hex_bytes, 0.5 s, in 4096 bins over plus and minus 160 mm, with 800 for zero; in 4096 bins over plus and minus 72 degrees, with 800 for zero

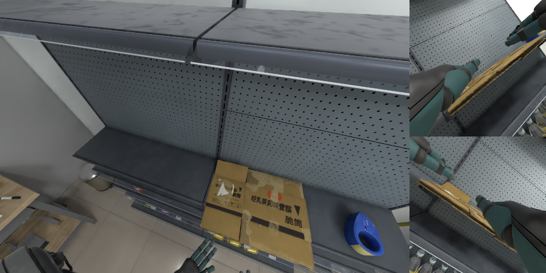R 125 776 -117, 20 80 57, 25 -60 76, 29, tips 55 104 74, 26 141 100, 5 154 102, -17 145 98. L -12 771 -20, 45 78 42, -57 62 -54, 28, tips 56 -104 74, 27 -140 101, 5 -154 102, -17 -142 101. Base. Head 31 49. Camera 1921, 0 76 65, 100 0 0

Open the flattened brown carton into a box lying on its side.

800800800800800800B3A800800800800800800800800800800800800800800800800800800B4B8008008008008008008008008008008008008974F9935800800
